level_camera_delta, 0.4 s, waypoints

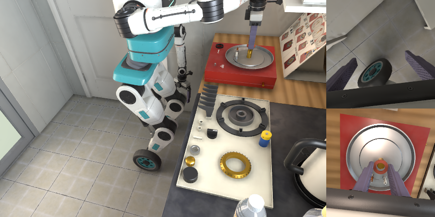R 376 578 1006, 3 100 -1, -29 0 -96, 37. L 52 1224 1381, -4 100 -5, 70 -1 -72, 128. Base. Camera 1512, -5 69 72, 100 8 0

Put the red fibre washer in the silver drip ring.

R499508498503499502490 L500500500 B500500500
